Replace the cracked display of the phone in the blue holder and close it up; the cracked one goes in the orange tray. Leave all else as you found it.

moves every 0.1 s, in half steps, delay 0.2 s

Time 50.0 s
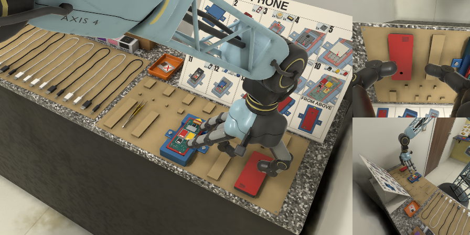C546 R543655366500600501415500552047t500463658i530625657m500534660r470624657e461524314

hold
R498500499
hold
R500502500
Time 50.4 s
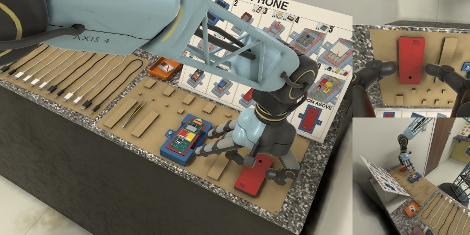C546 R545657365500600500415500552047t500463658i530625657m500534660r470624657e462525313

R500512500
R500524500
R500528500
R500522500
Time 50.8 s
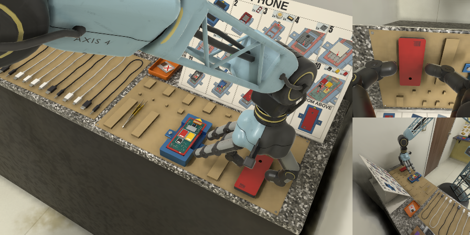C546 R545660365500600500415500552047t500463658i530625657m500534660r470624657e463527314

R500510500
hold
hold
hold
